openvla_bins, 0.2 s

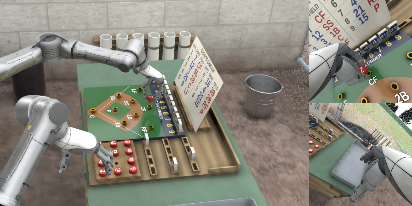R -189 172 1222, -5 82 57, 98 -6 18, 104, tips 9 -10 133, 25 112 135, 7 113 135, -11 113 131. L -16 -29 1960, -19 82 54, -97 -5 -25, 22, tips 15 -32 134, 26 -70 135, 7 -69 135, -11 -47 60. Base. Camera 2039, 5 -82 -57

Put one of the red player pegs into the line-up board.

128 128 128 128 128 128 255 128 128 128 128 128 128 128 128 128 128 128 128 128 128 128 128 128 128 16 127 128 128 128 128 128 128 128 128 128 128 128 128 128 128
